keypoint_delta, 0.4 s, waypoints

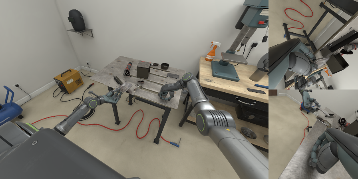R 237 615 553, -8 99 -8, -92 -4 40, 0, tips 20 45 127, 22 63 129, 8 52 79, -12 49 70, -25 48 64. L -122 571 620, 72 -29 64, -22 -96 -19, 0, tips 19 -46 147, 24 -66 150, 2 -62 147, -12 -51 66, -26 -50 60. Head 26 42. Camera 1511, 0 67 74, 100 0 0

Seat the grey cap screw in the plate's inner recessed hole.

R500501499503500499496500503t500503499i500498499m500500500r500500501l500500500 L501500500499498500500498501t499461479i499521491m504515491r500500500l500500500
